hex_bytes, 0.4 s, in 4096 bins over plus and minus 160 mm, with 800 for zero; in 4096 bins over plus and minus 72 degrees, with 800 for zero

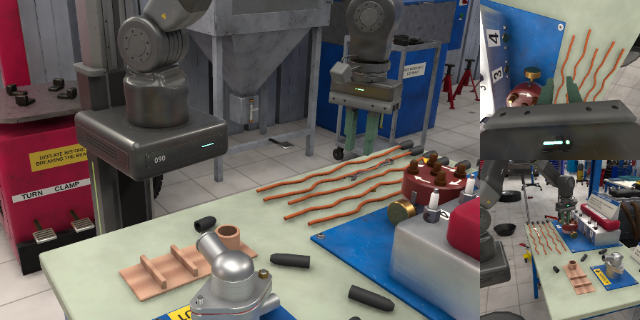R 213 314 808, -1 100 -1, -79 0 61, 24. Camera 465, 0 39 92, 100 -1 0

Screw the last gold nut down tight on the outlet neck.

38886694F8027FF6ABC91
